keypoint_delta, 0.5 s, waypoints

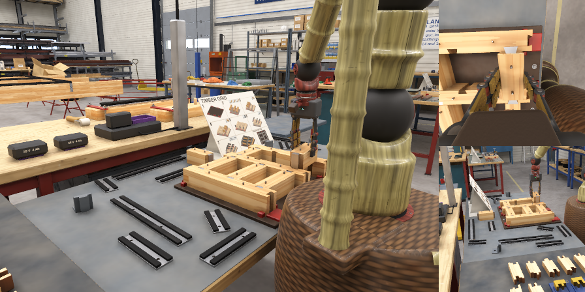R 297 309 1043, 6 100 6, 75 0 -66, 49. Base. Camera 436, 0 27 96, 100 0 0

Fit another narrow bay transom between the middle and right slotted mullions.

R505509505499500483481500498 B500500500
